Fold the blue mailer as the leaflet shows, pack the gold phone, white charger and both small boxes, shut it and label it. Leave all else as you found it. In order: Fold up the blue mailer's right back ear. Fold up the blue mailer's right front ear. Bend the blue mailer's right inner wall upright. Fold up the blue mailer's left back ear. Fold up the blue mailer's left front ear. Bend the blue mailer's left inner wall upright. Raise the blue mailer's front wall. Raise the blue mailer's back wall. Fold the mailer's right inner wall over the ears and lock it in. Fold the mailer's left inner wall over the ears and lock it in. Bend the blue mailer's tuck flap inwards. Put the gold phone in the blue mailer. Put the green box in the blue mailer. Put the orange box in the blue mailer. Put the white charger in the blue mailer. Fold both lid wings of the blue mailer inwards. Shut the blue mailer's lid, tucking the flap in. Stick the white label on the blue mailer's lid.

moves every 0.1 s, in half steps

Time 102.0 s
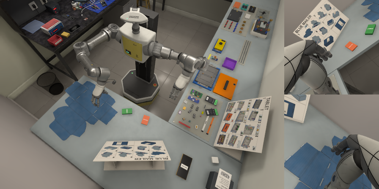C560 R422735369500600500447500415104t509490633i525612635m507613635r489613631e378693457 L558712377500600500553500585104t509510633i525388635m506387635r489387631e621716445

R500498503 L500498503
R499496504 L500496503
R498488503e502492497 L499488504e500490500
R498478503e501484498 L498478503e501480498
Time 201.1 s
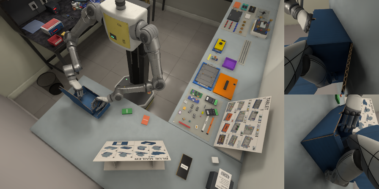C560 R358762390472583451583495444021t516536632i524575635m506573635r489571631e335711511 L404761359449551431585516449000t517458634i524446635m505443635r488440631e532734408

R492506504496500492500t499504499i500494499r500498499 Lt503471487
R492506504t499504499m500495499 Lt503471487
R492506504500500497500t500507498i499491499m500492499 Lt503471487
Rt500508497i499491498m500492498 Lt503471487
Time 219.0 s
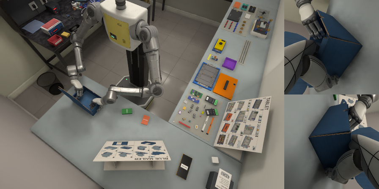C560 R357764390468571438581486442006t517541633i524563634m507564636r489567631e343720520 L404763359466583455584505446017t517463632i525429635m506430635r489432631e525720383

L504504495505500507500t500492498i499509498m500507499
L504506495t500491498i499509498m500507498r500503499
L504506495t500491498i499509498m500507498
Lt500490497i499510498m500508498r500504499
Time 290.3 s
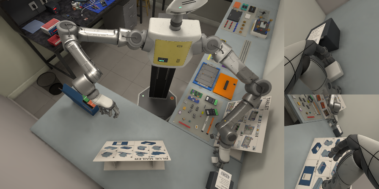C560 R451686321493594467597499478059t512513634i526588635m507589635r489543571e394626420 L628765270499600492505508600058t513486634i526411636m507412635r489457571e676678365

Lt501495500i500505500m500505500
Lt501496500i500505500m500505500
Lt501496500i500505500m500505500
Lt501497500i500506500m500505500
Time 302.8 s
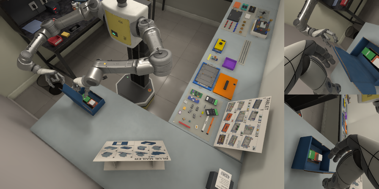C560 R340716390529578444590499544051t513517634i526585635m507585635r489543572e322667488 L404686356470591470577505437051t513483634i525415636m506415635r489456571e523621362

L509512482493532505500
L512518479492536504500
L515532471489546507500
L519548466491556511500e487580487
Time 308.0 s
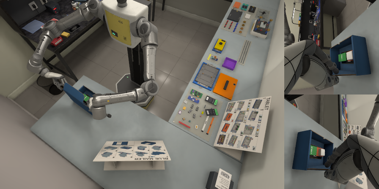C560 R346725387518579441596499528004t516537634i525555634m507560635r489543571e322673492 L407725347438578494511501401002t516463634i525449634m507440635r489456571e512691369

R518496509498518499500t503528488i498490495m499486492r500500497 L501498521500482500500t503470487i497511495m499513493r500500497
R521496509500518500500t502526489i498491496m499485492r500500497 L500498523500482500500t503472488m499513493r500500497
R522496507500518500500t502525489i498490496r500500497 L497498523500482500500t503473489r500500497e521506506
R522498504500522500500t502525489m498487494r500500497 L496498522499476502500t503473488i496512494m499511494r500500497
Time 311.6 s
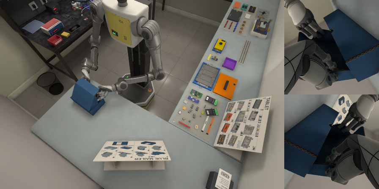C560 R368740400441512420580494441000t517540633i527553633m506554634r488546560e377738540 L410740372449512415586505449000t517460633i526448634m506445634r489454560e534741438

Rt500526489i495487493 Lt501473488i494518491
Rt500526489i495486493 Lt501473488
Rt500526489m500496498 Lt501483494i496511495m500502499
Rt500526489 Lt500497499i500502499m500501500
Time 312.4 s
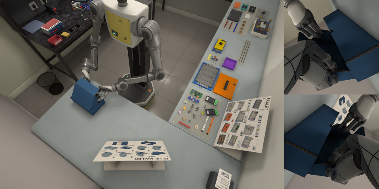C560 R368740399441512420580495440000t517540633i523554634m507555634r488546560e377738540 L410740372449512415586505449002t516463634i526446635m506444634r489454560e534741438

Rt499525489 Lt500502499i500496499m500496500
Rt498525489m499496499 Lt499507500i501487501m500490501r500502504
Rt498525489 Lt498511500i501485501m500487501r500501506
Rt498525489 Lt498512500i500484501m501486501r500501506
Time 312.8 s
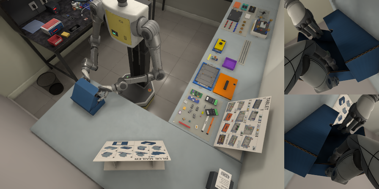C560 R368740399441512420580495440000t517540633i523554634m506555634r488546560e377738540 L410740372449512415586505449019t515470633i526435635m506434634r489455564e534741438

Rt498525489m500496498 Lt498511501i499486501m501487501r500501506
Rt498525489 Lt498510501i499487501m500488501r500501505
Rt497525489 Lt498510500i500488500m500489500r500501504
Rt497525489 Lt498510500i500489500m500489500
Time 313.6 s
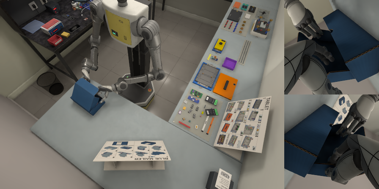C560 R368740399441512420580495440000t517540633i523553634m507555634r488546560e377738540 L410740372449512415586505449077t511497634i526403636m507403635r489457571e534741438

Rt496525489 Lt500503500i500496500
Rt496525489i497485492m500497499 Lt500499500
Rt496525489
Rt496525489
Rt496525489 L507496511
Rt496525489 L521494532
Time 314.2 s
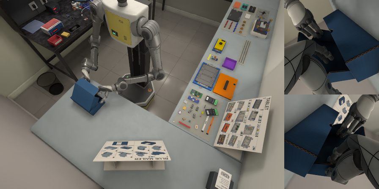C560 R368740399441512420580495440000t517540633i524553633m507555634r488546560e377738540 L410740372449512415586505449083t510499634i526400636m507399635r489457571e534741439

Rt495524489 L535492543502498501500
Rt495524489 L548490533510496503500
Rt495524489 L553490506519492505500
Rt495525489 L556492470528486504500
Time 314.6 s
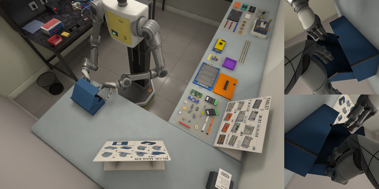C560 R368740399441512420580495440000t517540633i524553633m507555634r488546560e377738540 L419739378451517415587510452083t510499634i526400636m507399635r489457571e542740446

Rt495525489 L552492447532484505500
Rt495525489 L544490440535482504500
Rt495524489 L529486447536482506500
Rt495524489i496484492 L511478453536482506500e475504473
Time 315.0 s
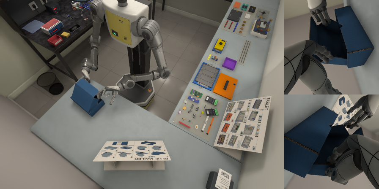C560 R368740399441512420580495441000t517540633i524553633m507555635r488546560e377738539 L428738367460537416591523466084t510499634i526398636m507399635r489457571e545738440

Rt495526489i496483492m499495498 L495472461535482504500
Rt495526489 L486468466535482504500
Rt495526489 L483470469535482504500
Rt495526489 L483468466536482506500
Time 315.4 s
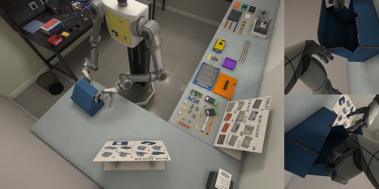C560 R368740399441512420580495441000t517540633i525553634m506555635r488546560e377738540 L426733359468556423593532485084t510499634i526399636m507399635r489457571e536740434

Rt495526489 L482468468535484504500
Rt494526489 L482466471535484504500
Rt494526489i495483491 L482466478535482504500
Rt494526489 L479464488535482504500
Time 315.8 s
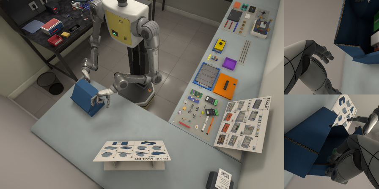C560 R368740399441512420580495441000t517540633i525553634m506555635r488546560e377738540 L423728353474573436593537504084t510499634i526399636m507399635r489457571e523740426

Rt494526489 L474462497536482506500
Rt494526489 L471458511533482506500
Rt494526488 L470458519533482506500
Rt494526488 L469458524535484504500e437484461
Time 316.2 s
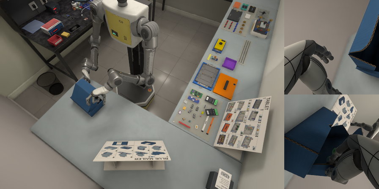C560 R368740399441512420580494441000t517540633i526553634m506555635r488546560e378738540 L417721355478586453589537525084t510499634i526399636m507399635r489457571e508739421

Rt494526489 L467458525536484506500e447476451
Rt494526489 L469458527535484504500e450472451
Rt494526489 L466462534532484505500e453472456
Rt494526489m500496499 L457472545528486504500e466474459
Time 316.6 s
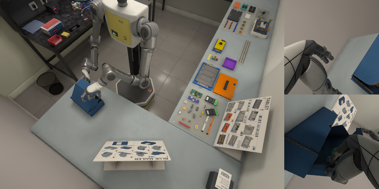C560 R368740399441512420580494441000t517540633i526553634m506555635r488546560e377738540 L410713362479594473584531544084t510499634i526399636m507399635r489457571e497734412

Rt494526489 L450486557520490503500e476476463
Rt493526489 L440498573516494502500e474482477
Rt493526489 L438508579512496501500e474488487
Rt493526489i494483491 L445514571509498502500e473494502
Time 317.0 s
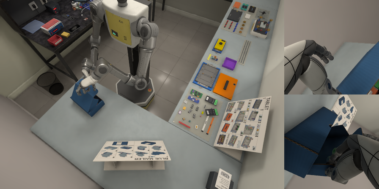C560 R368740399441512420580494441000t517540633i526553634m507555635r488546560e377738540 L398712375479596483581527552084t510499634i526399636m507399635r489457571e492730407

Rt493526489 L462520552504498501500e488496499
Rt493525489 L481524531e509498492
Rt493525489 L496524512502500501500e519500492
Rt493525489 L502516501
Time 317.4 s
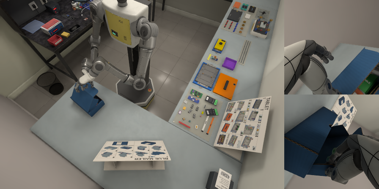C560 R368740399441512420580494441000t517540633i526552634m507555635r488546560e377738540 L393717383479597485580526554084t510499634i526399636m507399635r489457571e492730406

Rt493526489
Rt493526489 L502500501
Rt493525489
Rt493525489 Lt500499499
Rt495521491i494485492
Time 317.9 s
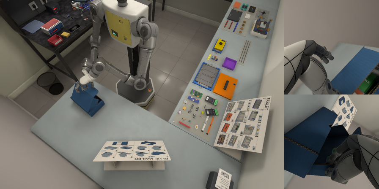C560 R368740399441512420580494441000t517540633i526552634m507555635r488546560e378738540 L393718383479597486580526554083t511498634i526399636m507399635r489457571e493730406

Rt497509497i497494497m500499499
Rt500499500i500501500m500501500
hold
Rm500501500
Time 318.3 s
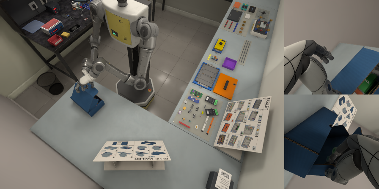C560 R368740399441513420580495440001t517538633i527555634m507557635r488546560e377738540 L393718383479597486580526554083t511498633i526399636m507399635r489457571e493730406

Rt500499500i500500499m500501500
Rt500498500i500502500m500502500 Lt500501501
Rt499494500i500508500m500508500r500499502
Rt499491501i500513501m500512500r500499506
Rt498489501i500516501m500514500r501498508
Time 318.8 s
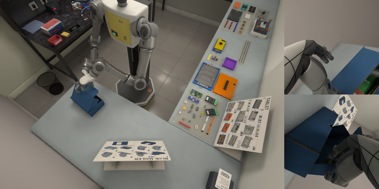C560 R368740399441513420580495440019t515531634i527565635m507567635r489545564e377738540 L393718383479597486580526554083t510499634i526399636m507399635r489457571e493730406

Rt498489500i499514501m500512500r501498507
Rt498489500i499512500m500511500r500499505
Rt498489500i499511500m500511500
Rt498489500i500511500m500511500r500500502
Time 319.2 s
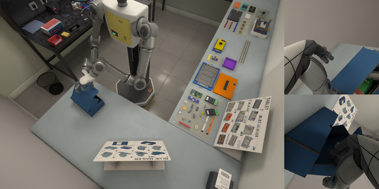C560 R368740399441513420580495440048t513517634i526581635m507582635r489544570e377738540 L393718383479597486580526554083t510499634i526399636m507399635r489457571e493730406

Rt498489500i500511500m500511500
Ri500508500 Lt500500499
Rt500497500
Rt500501500
hold
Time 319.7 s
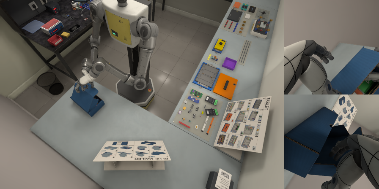C560 R368740399441513420580495440064t512510634i526591635m507591635r489543571e377738540 L393718383479597486580526554083t511499633i526399636m507399635r489457571e493730406

Lt500501500
R503498502
R515496520
R529492541
R534490560503500500500
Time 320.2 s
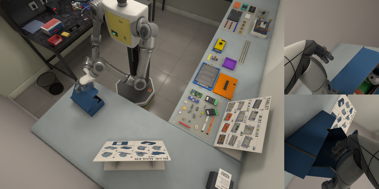C560 R371739404441513420580495440064t512510634i526591635m507591635r489543571e379738543 L393718383479597486580526554084t510499633i526399636m507399635r489457571e493730406

R527490569504500498500
R485494562512500491500
R435498548520500485500 Lt500500501
R408500530526500480500
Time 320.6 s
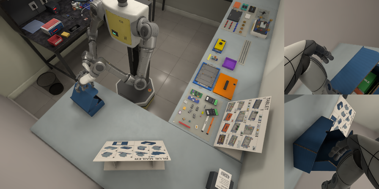C560 R368739415442523421580495440064t512510634i526591635m507591635r489543571e369731554 L394718383479597486580526554084t510499634i526399636m507399635r489457571e493730406

R411500517529500479500
R430494499530500478500 Lt500499500
R449488478530502478500 Lt500498500
R462488465533502477500
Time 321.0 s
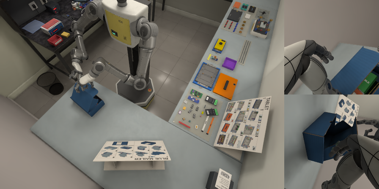C560 R353740416448546428579495439064t512510634i526591635m507591635r489543571e342710550 L393718383479597485580526554084t510499634i526399636m507399635r489457571e493730406

R465488460533500477500
R466488459533500477500
R466488459533500477500
R470488457531500476500 Lt500500499
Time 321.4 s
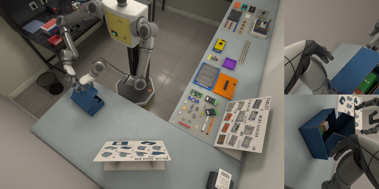C560 R344739407458571444578497437064t512510634i526591635m507591635r489543571e324689534 L393718383479597485580526554083t511498634i526399636m507399635r489457571e493730406

R474490452531500476500
R481494447533500475500
R486494440534502476500
R495498435534502476500
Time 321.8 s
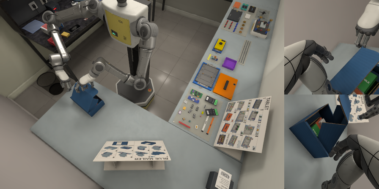C560 R340739396471588462577498436064t512510634i526591635m507591635r489543571e317668513 L393718383479597485580526554083t511498633i526399636m507399635r489457571e493730407

R503500428533502477500e510416363
R506502424533502477500e526444363
R510504422531502476500 Lt500500501
R513504421531500476500
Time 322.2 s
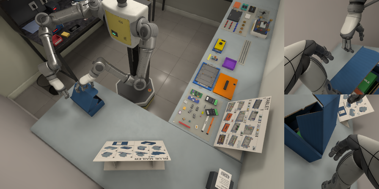C560 R341741381486597482576500435064t512510634i526591635m507591635r489543571e321656487 L393718383479597486580526554083t511498634i526399636m507399635r489457571e492730407

R516506424531500476500
R529512431526500480500 Lt500501500
R544520438520502485500
R566530448512502491500e567532418
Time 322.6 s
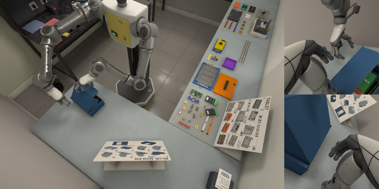C560 R348745367499600499576500435064t512510634i526591635m507591635r489543571e333664466 L393718383479597486580526554083t511498634i526399636m507399635r489457571e492730406

R585536457e557526433
R594538462e552526447
R594540462e555530452
R583534466499500502500e556528455
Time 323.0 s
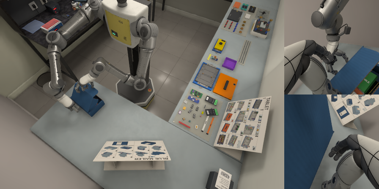C560 R366753359500600501576501435064t512510634i526591635m507591635r489543571e344668455 L393718383479597486580526554083t511499634i526399636m507399635r489457571e493730407

R569528473e550524463
R542516485
R518506496
R502498501
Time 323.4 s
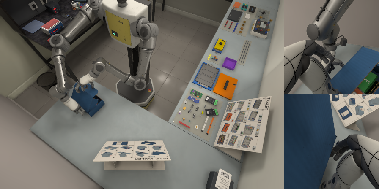C560 R374756356499600501576501435064t512510634i526591635m507591635r489543571e350671450 L393718382479597486580526554083t511499634i526399636m507399635r489457571e493730407

hold
hold
R501494506500504500500 L506510502500504500500t500501499
R501492508498510499500 L512524501500510500500
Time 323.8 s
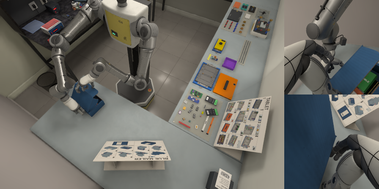C560 R373756356499600501575501434064t512510634i526591635m507591635r489543571e349671450 L394719383479597486581526552083t511499634i526399636m507399635r489457571e493730407

R501492508498510499500 L512532501500510500500
R504494508 L508532503
L503534502t500501500
L500534500
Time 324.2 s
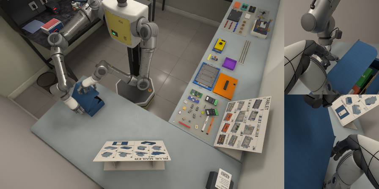C560 R374755357500600500573500431064t512510634i526591635m507591635r489543571e347670452 L395726383478597487583525550084t510500633i526399636m507399635r489457571e499732409

L497534498
L497534495t500500501
L495532493
L495528491t500498501
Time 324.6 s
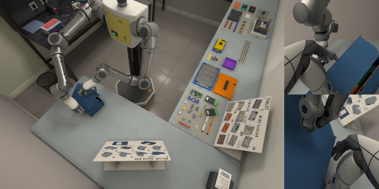C560 R374755357500600500573500431064t512510634i526591635m507591635r489543571e347670452 L394732382478597487583525550086t510502634i526399636m507399635r489457571e501734411

L493524489
L490522487t501496501
L490518487
L490514487t501495501
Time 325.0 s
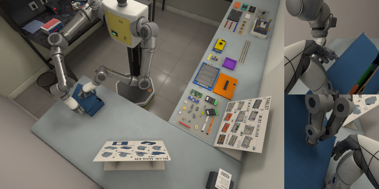C560 R374755357500600500573500431064t512510634i525591635m507591635r489543571e347670452 L392737379479597487583525550086t510501634i526399636m507399635r489457571e501734411

L493520492504500495500t501495500
L497526498507500488500t501495500
L499530502509500482500t501495500
L499530504509500482500
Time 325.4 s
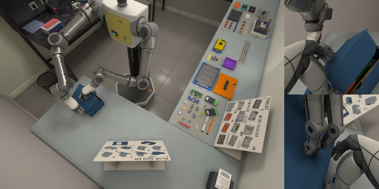C560 R374755357500600500573500431064t512510634i525591635m507591635r489543571e347670452 L392742379486599491585516551085t510500633i526399636m507399635r489457571e498733410

L499522504508500486500
Lt501495501i500502500
Ri501500501 Lt501494501
Lt501493501m500502500
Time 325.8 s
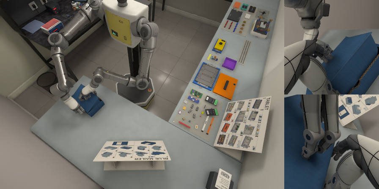C560 R374755357500600500573500431065t512510634i526591636m507591635r489543571e347670452 L392743379490599494585511551087t510501633i525398635m507398635r489457571e497732409

L500508500t501494501i500501501m500500501
L502506501504500495500t500497501i500497501m501496501
L500502503505498491500t500502501i500496501m501491500
Ri500499499 L501504506506494489500t499505501i500492500m501487500
